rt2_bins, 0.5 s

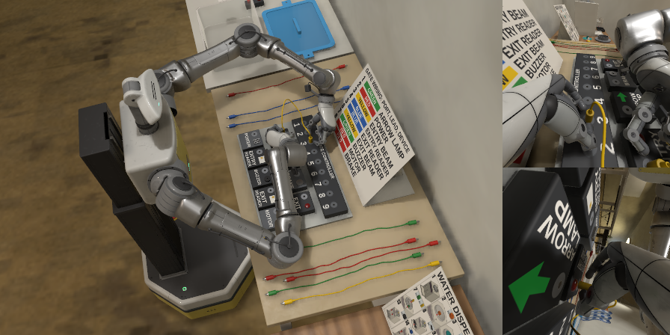R 507 73 875, 48 73 -50, -84 54 -1, 13, tips 17 31 122, 18 73 124, 7 48 72, -11 45 64. L 603 9 872, -61 -10 -78, -25 96 7, 14, tips 16 -30 122, 18 -74 123, 7 -47 73, -11 -45 64. Base. Camera 315 -1079 2399, 2 56 -83, 97 -22 -13

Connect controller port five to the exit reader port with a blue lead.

0 107 102 186 121 135 126 212 128 128 128 128 127 128 128 127 133 128 126 133 166 137 197 130 113 126 211 128 129 128 128 129 128 128 128 133 128 129 133 128 128 128
